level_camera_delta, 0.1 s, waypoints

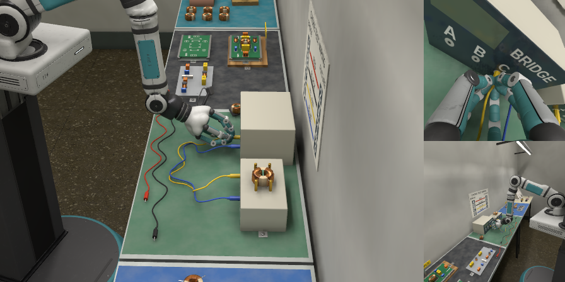R 43 988 1517, 86 50 -4, -20 27 -94, 5, tips 0 -10 144, 8 -3 144, 5 8 144, -7 10 145, -11 -4 146. Base. Camera 1037, -1 55 83, 100 1 0

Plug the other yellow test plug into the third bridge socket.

R499499501500500501555t500472503i527491503m518523503r484522501l473492500 B500500500
